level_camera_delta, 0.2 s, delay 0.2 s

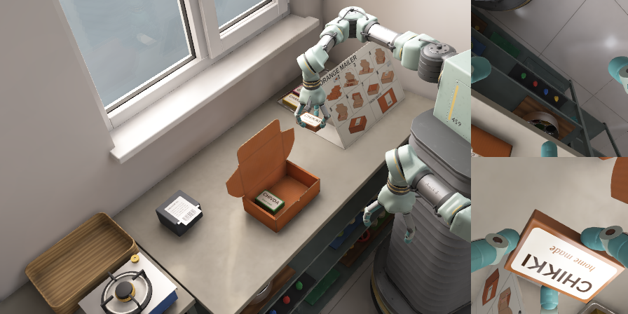R 148 1097 1264, 3 100 -9, -68 8 73, 62, tips 0 -38 146, 34 20 146, -34 20 146. L 304 1067 770, 0 100 0, 42 0 -91, 113, tips 0 65 147, 56 -32 146, -56 -32 146. Base. Camera 1291, -9 70 71, 99 13 0

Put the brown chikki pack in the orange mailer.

R521512389501500500485t500507499i486495497m513495497 L501501500500500500501t500500500i500500500m500500500 B500500500
